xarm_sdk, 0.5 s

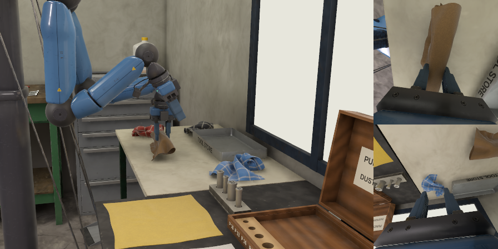R 429 -240 1014, 47 0 -88, 0 100 0, 40. L 437 44 864, 0 0 -100, 100 -3 0, 34. Base. Camera 80 -1522 1289, 27 93 -23, 96 -28 1
right.set_servo_cartesian([428.7, -239.7, 1013.7, 180.0, 28.1, -179.9])
right.set_gripper_position(361)
left.set_servo_cartesian([437.4, 43.9, 864.1, -179.9, -0.1, 88.6])
left.set_gripper_position(310)
base.move(0.0, 0.0, 0.0)

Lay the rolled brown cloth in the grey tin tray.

right.set_servo_cartesian([428.2, -239.7, 1013.6, 180.0, 28.0, -179.9])
left.set_servo_cartesian([437.0, 43.0, 889.3, -180.0, -0.1, 88.6])
left.set_gripper_position(221)
